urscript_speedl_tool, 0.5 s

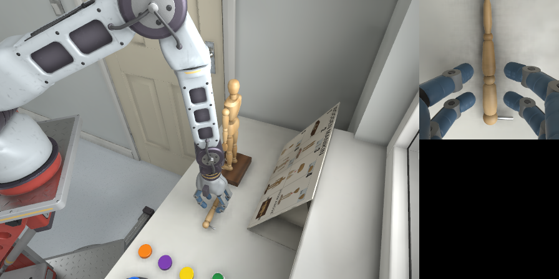R -35 734 491, 0 100 0, 92 0 -39, 32, tips 18 -24 147, 18 24 147, -18 24 147, -18 -24 147. Base. Camera 774, -4 67 74, 100 7 0

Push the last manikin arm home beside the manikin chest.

speedl(in_tool([0.001, 0.001, 0.038, 0.00, 0.00, 0.00]), a=5)
rq_move(191)
set_thumb([0.000, 0.000, 0.000])
set_index([0.000, 0.000, 0.000])
set_middle([0.000, 0.000, 0.000])
set_ring([0.000, 0.000, 0.000])
set_base([0.000, 0.000, 0.000])
